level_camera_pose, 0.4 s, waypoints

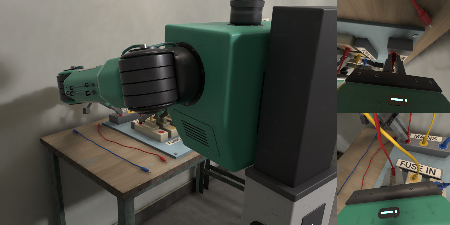R -104 496 1281, -76 62 22, 28 0 96, 11. L -221 501 1378, 53 72 44, -64 0 77, 11. Base. Camera 558, 1 34 94, 100 -2 0
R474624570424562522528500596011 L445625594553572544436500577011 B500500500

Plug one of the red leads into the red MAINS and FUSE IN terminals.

R474625570425563523529500596028 L445626594553572544436500577027
